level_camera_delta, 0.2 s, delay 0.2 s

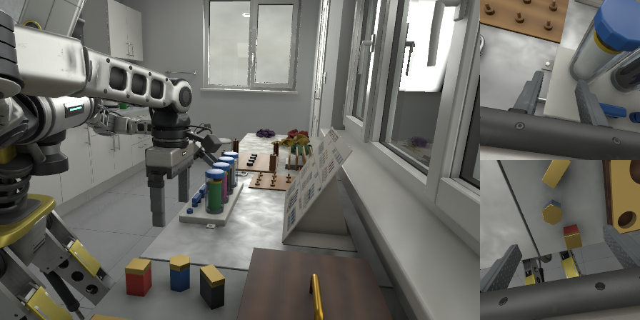R -121 239 580, 0 100 0, -19 0 -98, 110. L -80 332 1248, 74 66 -11, -14 0 -99, 44. Base. Camera 420, 1 24 97, 100 -3 0

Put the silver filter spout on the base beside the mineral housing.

R500500500 L510508561505498535500 B500500500
